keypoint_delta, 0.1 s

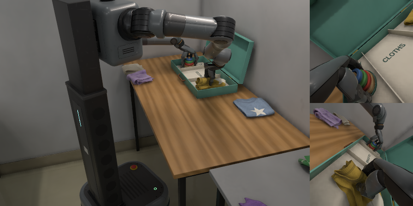R 271 690 1455, 1 100 1, -24 0 97, 9, tips 19 38 121, 25 65 125, 6 62 125, -14 58 122. L 190 695 1766, 0 100 0, -99 0 -17, 60, tips 17 -5 123, 27 -81 124, 6 -81 124, -14 -43 56. Base. Camera 725, -3 48 88, 100 5 0

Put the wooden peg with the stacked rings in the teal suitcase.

R500501500498500509502500492t503529486i498476491m500487494r500498499 L501502500494499500502500501t500501500i500498500m500498500r500500500 B500500500
